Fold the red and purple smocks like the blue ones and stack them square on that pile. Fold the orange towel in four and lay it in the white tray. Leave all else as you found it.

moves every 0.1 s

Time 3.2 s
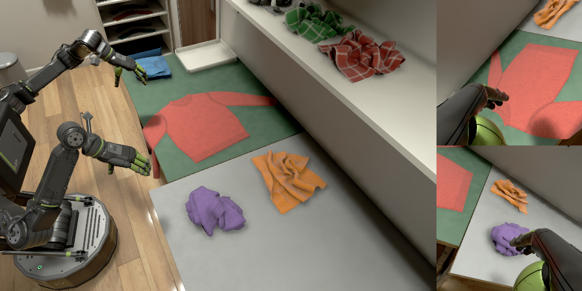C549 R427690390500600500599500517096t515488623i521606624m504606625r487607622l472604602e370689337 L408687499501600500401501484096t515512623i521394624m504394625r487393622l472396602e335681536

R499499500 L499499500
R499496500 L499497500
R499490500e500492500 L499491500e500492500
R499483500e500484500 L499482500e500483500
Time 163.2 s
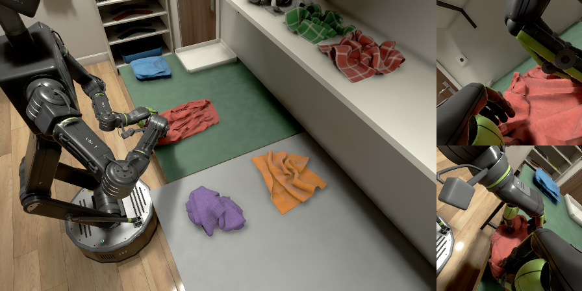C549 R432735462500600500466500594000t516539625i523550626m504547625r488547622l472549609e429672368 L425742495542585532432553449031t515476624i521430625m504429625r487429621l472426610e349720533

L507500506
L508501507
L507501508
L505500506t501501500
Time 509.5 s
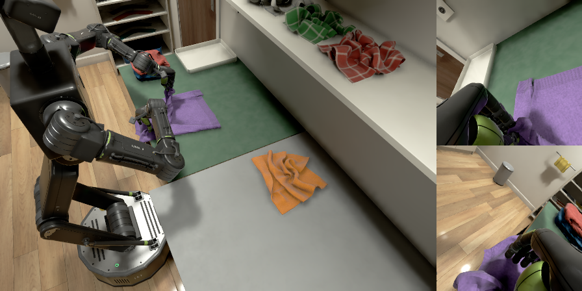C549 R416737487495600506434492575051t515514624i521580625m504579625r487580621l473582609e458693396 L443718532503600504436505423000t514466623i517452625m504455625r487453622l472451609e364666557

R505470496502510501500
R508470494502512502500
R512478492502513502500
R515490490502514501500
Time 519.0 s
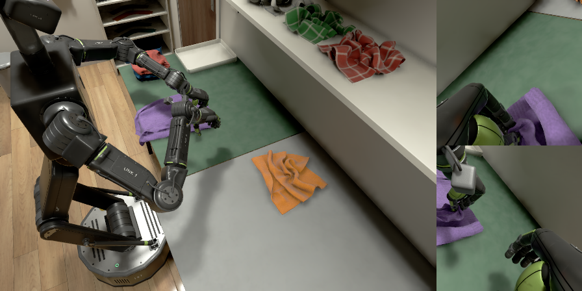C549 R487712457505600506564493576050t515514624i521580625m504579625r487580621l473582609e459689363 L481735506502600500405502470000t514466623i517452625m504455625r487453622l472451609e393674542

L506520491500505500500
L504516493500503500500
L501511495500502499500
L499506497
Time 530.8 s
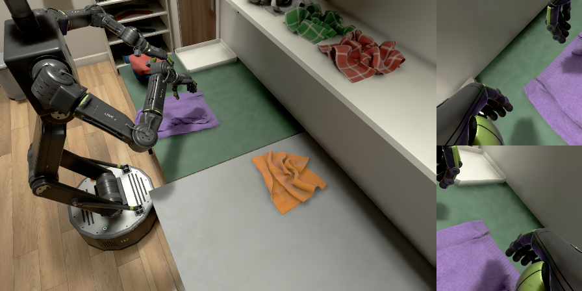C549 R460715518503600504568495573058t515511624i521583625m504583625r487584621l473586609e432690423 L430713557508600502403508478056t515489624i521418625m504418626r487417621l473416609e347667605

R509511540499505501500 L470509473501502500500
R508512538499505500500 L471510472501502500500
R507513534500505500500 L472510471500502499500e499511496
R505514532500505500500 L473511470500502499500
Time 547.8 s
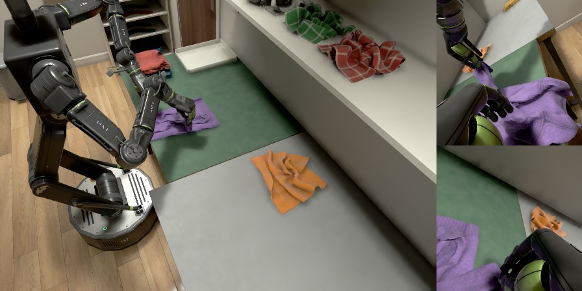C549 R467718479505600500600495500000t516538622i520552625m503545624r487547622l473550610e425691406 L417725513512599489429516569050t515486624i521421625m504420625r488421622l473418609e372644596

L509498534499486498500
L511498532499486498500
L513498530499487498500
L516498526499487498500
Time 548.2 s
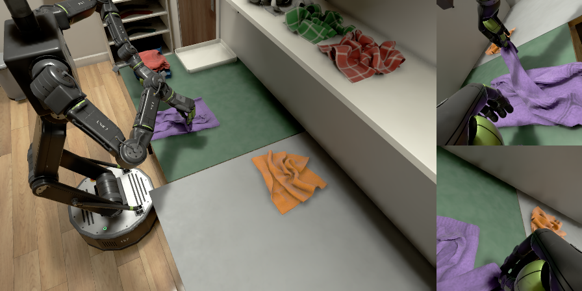C549 R467718479505600500600495500000t516538622i520552625m503545624r487547622l473550610e425691406 L423724527517598490417519553050t515486624i521421625m504420625r488421622l473418609e361647603

L519499522499486499500
L521499516500486499500e502507498
L524499513500486498500e507508495
L527501512500487498500e509509494
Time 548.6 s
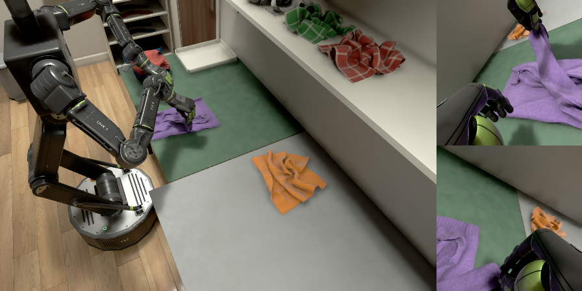C549 R467718479505600500600495500000t516538622i520552625m503545624r487547622l473550610e425691406 L434724535520598493408521533050t515486624i521421625m504420625r488421622l473418609e360650603

L529502513500487498500e512508492
L532502513500486498500
L534503513500486498500
L536504513500486498500
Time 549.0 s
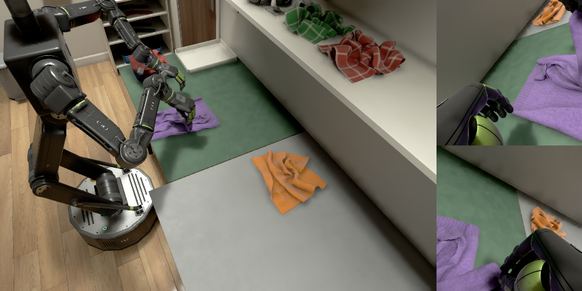C549 R467718479505600500600495500000t516538622i520552625m503545624r487547622l473550610e425691406 L449726541523597497404523513050t515486624i521421625m504420625r488421622l473418609e366654599

L538505513500486498500
L541505512501487499500e524508480
L542505511501487499500e526506477
L540505509501488498500e525508475
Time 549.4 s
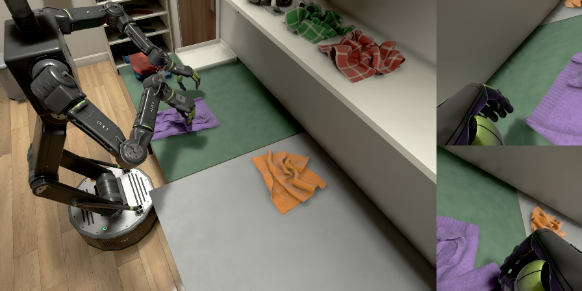C549 R467718479505600500600495500000t516538622i520552625m503545624r487547622l473550610e425691406 L468729546524597502403524494050t515486624i521421625m504420625r488421622l473418609e376658591

L535505507501490498500e521508476
L526503505500492499500e516507480
L518501503500495499500e513504484
L509500502501497499500
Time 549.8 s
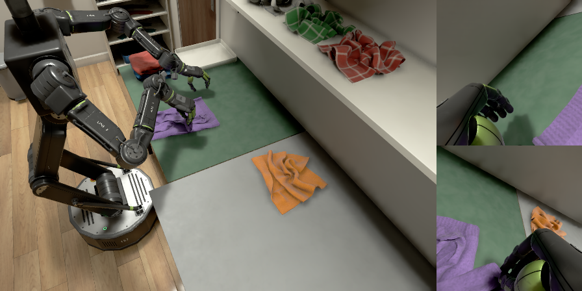C549 R468718479505600500600495500000t516538622i520552625m503545624r487547622l473550610e425691406 L479731548525597504405525484050t515486624i521421625m504420625r488421622l473418609e383660582

hold
L499499501500500499500
hold
hold
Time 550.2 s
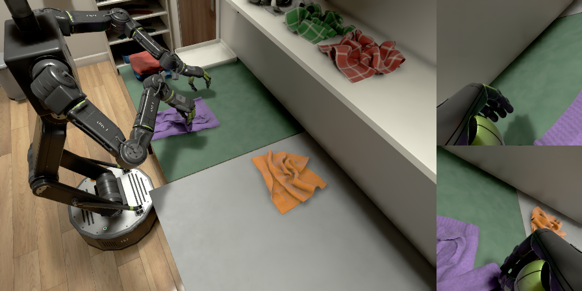C549 R467718479505600500600495500000t516538622i520552625m503545624r487547622l473550610e425691406 L479731549526597505405526483050t515486624i521421625m504420625r488421622l473418609e384661581

L498503498
L498507497
L499512495
L500515494
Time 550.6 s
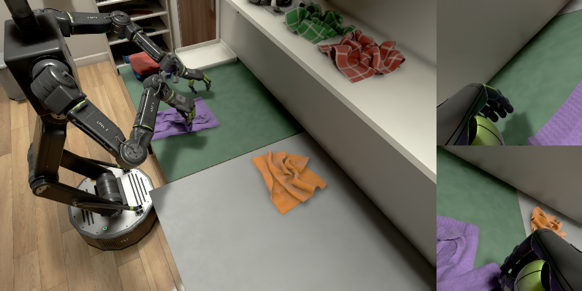C549 R467718479505600500600495500000t516538622i520552625m503545624r487547622l473550610e425691406 L479736547525597505405526483050t515486624i521421625m504420625r488421622l473418609e384663580

L500516495
L500514497
L500510497
L500506499
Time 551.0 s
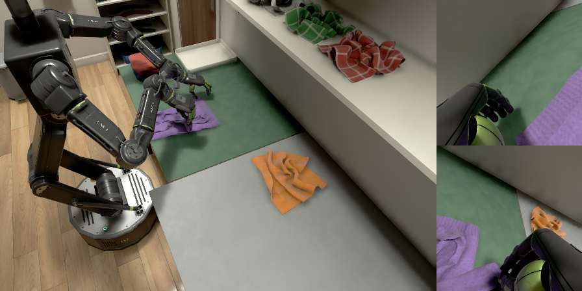C549 R467718479505600500600495500000t516538622i520552625m503545624r487547622l473550610e425691406 L480741545525597505405526483050t515486624i521421625m504420625r488421622l473418609e385668576

hold
L498500500
hold
hold
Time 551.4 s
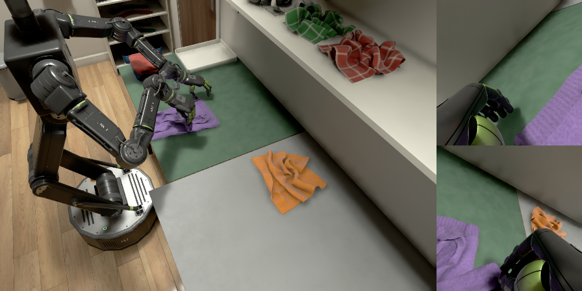C549 R467718479505600500600495500000t516538622i520552625m503545624r487547622l473550610e425691406 L480742545526597505405526483050t515486624i521421625m504420625r488421622l473418609e385669576

L500499497
L502499494
L504499491e507498490
L506499489
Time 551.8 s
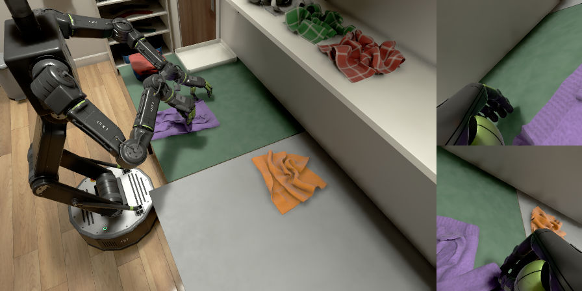C549 R467718479505600500600495500000t516538622i520552625m503545624r487547622l473550610e425691406 L481742542525597505405526483050t515486624i521421625m504420625r488421622l473418609e386669574

L507498488
L505499488
L505498488
L506498489t501500500
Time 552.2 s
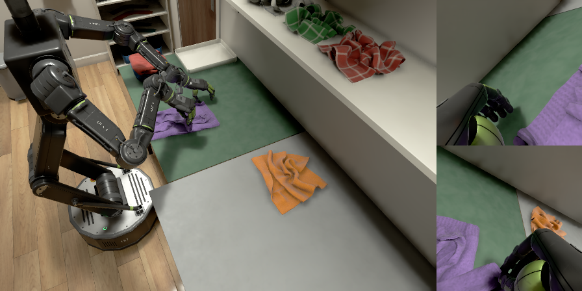C549 R467718479505600500600495500000t516538622i520552625m503545624r487547622l473550610e425691406 L485742537525597505405526483050t514486624i521421625m504420625r488421622l473418609e389669569

L505499490
L504499491
L503499493
L502499496
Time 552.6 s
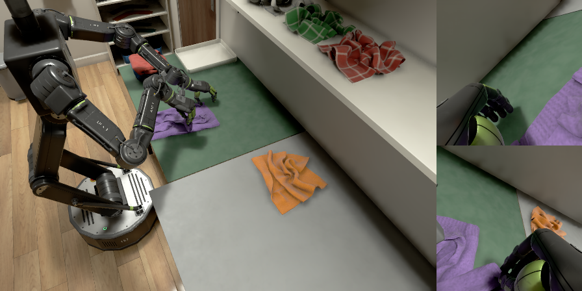C549 R467718479505600500600495500000t516538622i520552625m503545624r487547622l473550610e425691406 L487742533525597505405526483050t514486624i521421625m504420625r488421622l473418609e391670564

L500499498
L499499499
Lt502500501
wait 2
Lt503500500
L499499501
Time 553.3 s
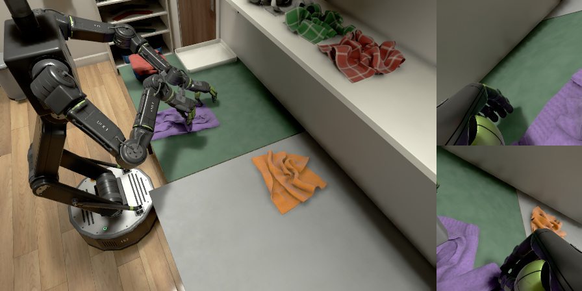C549 R467718479505600500600495500000t516538622i520552625m503545624r487547622l473550610e425691406 L487742533525597505405526483050t514486625i521421625m504420625r488421622l473418609e391670563

L498499503
L497500505
L496500508
L495499509
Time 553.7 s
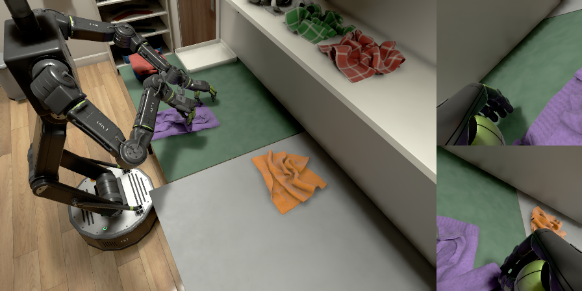C549 R468718479505600500600495500000t516538622i520552625m503545624r487547622l473550610e425691406 L486742535525597505405526483050t517485625i521421625m504420625r488421622l473418609e391670565

L496499509
L497499508t499501499e500497504
L497499506t498501499
L497499504
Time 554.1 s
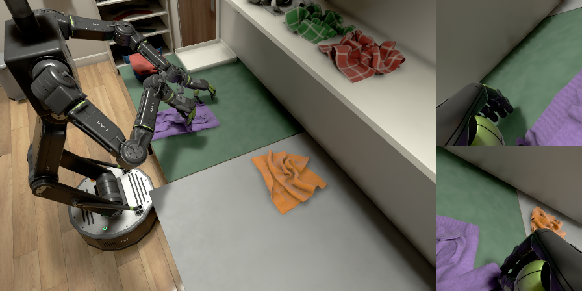C549 R467718479505600500600495500000t516538622i520552625m503545624r487547622l473550610e425691406 L485742538525597505405526483050t517486624i521421625m504420625r488421622l473418609e390669568

Lt498500500
Lt498500500
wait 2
Lt499501501
L499496501
L498490501
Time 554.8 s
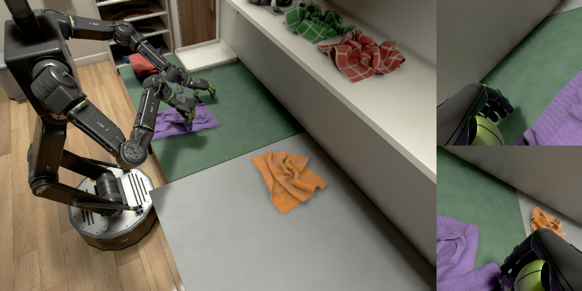C549 R468718479505600500600495500000t516538622i520552625m503545624r487547622l473550610e425691406 L485742538525597505405526483050t515486625i521421625m504420625r488421622l473418609e390669568

L498483502
L498476502t501499500
L497472504
L495475506e499482511
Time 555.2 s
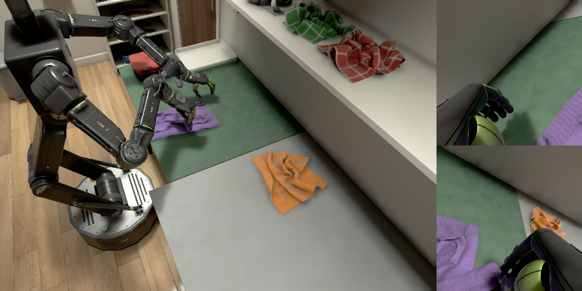C549 R468718479505600500600495500000t516538622i520552625m503545624r487547622l473550610e425691406 L485732539526597505405526483050t515486625i521421625m504420625r488421622l473418609e389664573

L493480506500501501500
L489481508500502502500
L486482509499502502500
L482483511499502502500
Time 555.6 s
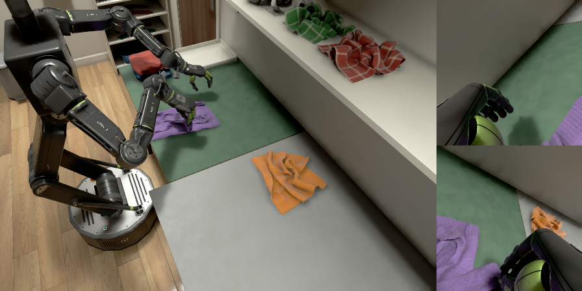C549 R468718479505600500600495500000t516538622i520552625m503545624r487547622l473550610e425691406 L481724543524597504404524485050t515486625i521421625m504420625r488421622l473418609e386657580

L479484512499503503500
L475485514500504504500
L472487515500505504500e481482523
L470489516499505505500e480482522
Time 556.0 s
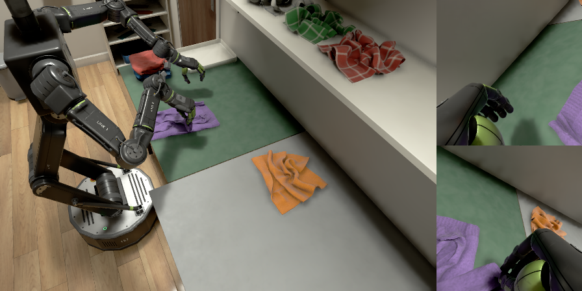C549 R467718479505600500600495500000t516538622i520552625m503545624r487547622l473550610e425691406 L470718548520598503402520491050t515486625i521421625m504420625r488420622l473418609e379650590

L468491517499505505500e477483522
L469494516499505505500
L473496514499504505500
L479497511500503504500
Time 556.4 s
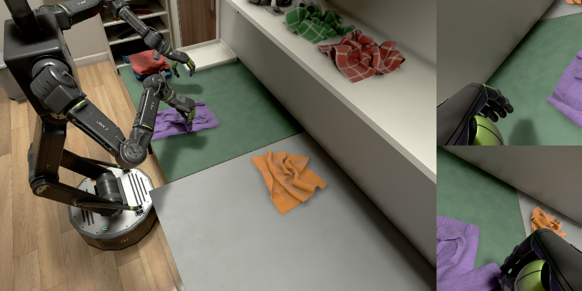C549 R467718479505600500600495500000t516538622i520552625m503545624r487547622l473550610e425691406 L457716555513599500401513498050t515486625i521421625m504420625r488420622l473418609e369644598

L485498507500503502500
L492499503
hold
hold
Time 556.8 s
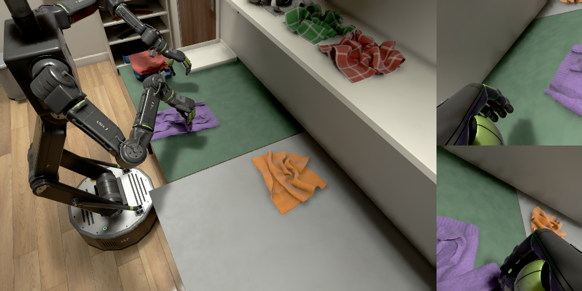C549 R467718479505600500600495500000t516538622i520552625m503545624r487547622l473550610e425691406 L453715557511599500401511500050t515486625i521421625m504420625r488420622l473418609e366643601

L500499500
hold
R499499502500499500500 L498499500
R501500508500497500500 L496498501500499500500
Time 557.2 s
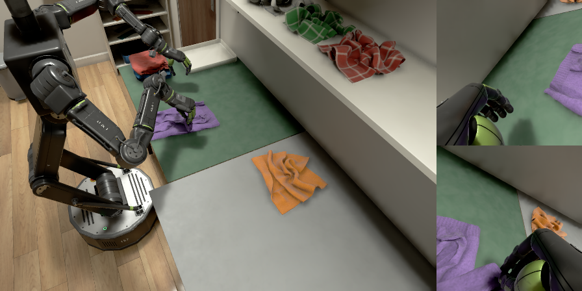C549 R468718480505600501600495501000t516538622i520552625m503545624r487547622l473550610e425691406 L453715558511599500401511500050t515486625i521421625m504420625r488420622l473418609e366643601

R504502515500494501500 L494498503
R506505523500491501500 L492497504500498500500
R508506530500488500500 L490497504500498500500
R507506531500488500500 L488497503500498500500
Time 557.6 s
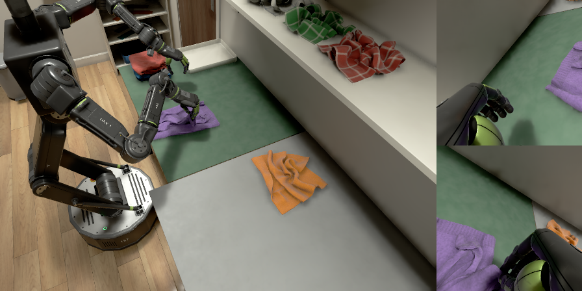C549 R471721491504600501599496516000t516538622i520552625m503544624r487547622l473550610e427691412 L450715559511599500401511497050t515486625i521421625m504420625r488420622l473418609e363643602

R506507531500489500500 L487497502500497500500
R504508531500489501500 L487497501500497500500
R503508532500489501500 L487498500500497500500
R502509533500489500500 L486498499500498500500e494497503
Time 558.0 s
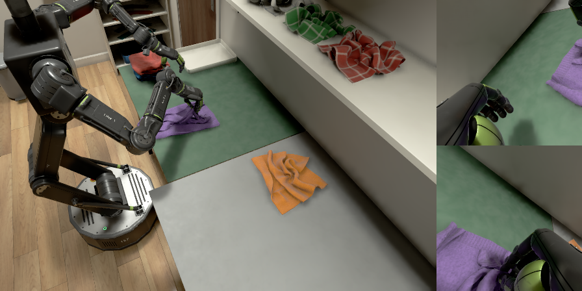C549 R473725505502600500595498532000t516538622i520552625m503544624r487547622l473550610e430692422 L444714560511599501401511493050t515486625i521421625m504420625r488420622l473418609e359643604

R502509533501490500500 L485498499500498501500
R501511532501491500500 L484497498500497500500
R500512529500491500500 L484497497500497500500
R498515524500491500500 L484497497500497500500
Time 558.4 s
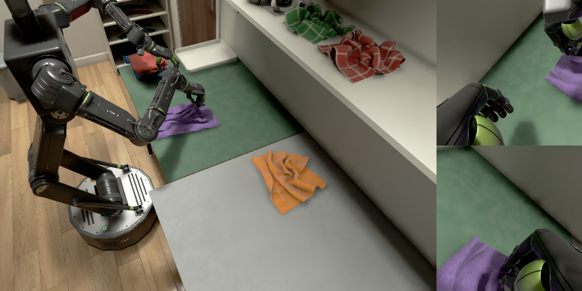C549 R474730519501600500589498546000t516538622i520552625m503544624r487547622l473550610e430693432 L438713560511599501401511489050t515486625i521421625m504420625r488420622l473418609e355643606

R497517519501493500500e500501513 L484497496500497500500
R497520514501494500500 L486496496
R498520509500495500500 L488496497501498501500
R497517505500497500500 L491496497
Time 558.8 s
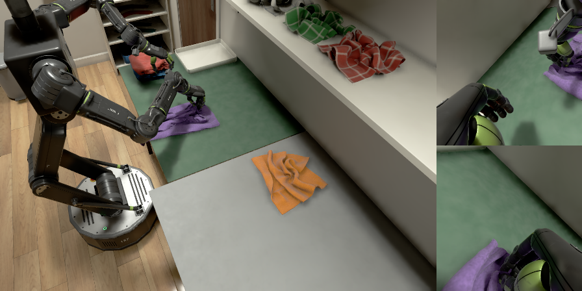C549 R473739526501600500584499554000t516538622i520552625m503544624r487547622l473550610e430694437 L432712559510599502402511485050t515486625i521421625m504420625r488420622l473418609e352643607

R498511502501498500500 L494498497500499500500
R499505500
L499499499
hold
hold
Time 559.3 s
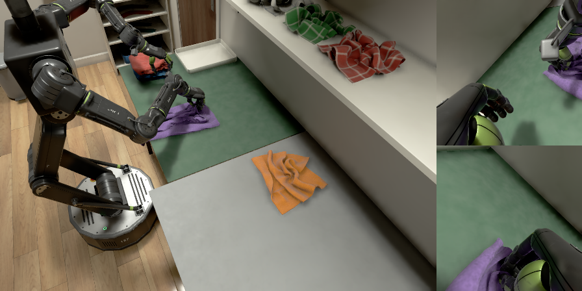C549 R473742526501600501584498555000t516538622i520552625m503544624r487547622l473550610e429695438 L431712558511599502402511485050t515486625i521421625m504420625r488420622l473418609e351643608

hold
hold
R500499498
R500499497 L500499498
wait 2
